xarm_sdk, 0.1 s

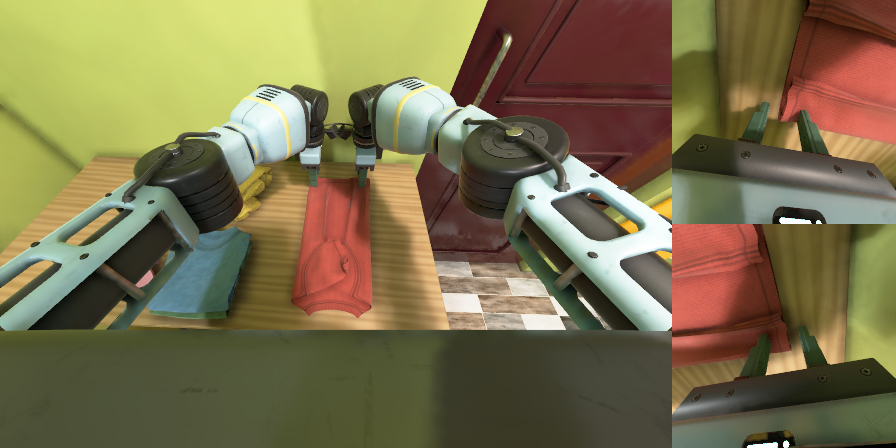R 659 -74 20, 0 -1 -100, 100 -3 0, 40. L 662 63 19, -1 1 -100, -100 3 1, 40. Base. Head 0 56. Camera 178 0 486, 56 0 -83, 0 -100 0
right.set_servo_cartesian([658.5, -74.3, 20.4, -179.9, 0.8, 88.1])
right.set_gripper_position(313)
left.set_servo_cartesian([661.7, 62.6, 18.8, 179.7, 0.3, -91.6])
left.set_gripper_position(309)
base.move(0.0, 0.0, 0.0)
head.move(0.0, 55.9)

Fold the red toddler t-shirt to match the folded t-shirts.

right.set_servo_cartesian([658.5, -74.3, 19.4, -180.0, 0.8, 88.1])
left.set_servo_cartesian([662.7, 62.6, 17.8, 179.7, 0.3, -91.7])
base.move(-0.1, -0.1, 0.0)
